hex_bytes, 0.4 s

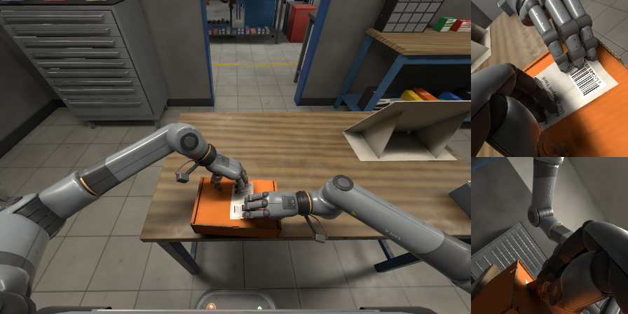R 37 489 219, -77 61 17, -64 -74 -23, 0, tips 17 40 123, 24 54 124, 6 52 124, -13 48 121. L -21 494 303, 0 100 -1, -100 0 2, 38, tips 17 -18 123, 26 -74 124, 6 -73 124, -15 -75 121. Base. Head 0 49. Camera 1390, 0 75 66, 100 0 0

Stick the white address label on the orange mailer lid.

81082C7D4800800800F637F37CF80580183A80480084B8027FF8488018008008008008008008B08017FF80E8007F28028007F280D800800800800800800800800
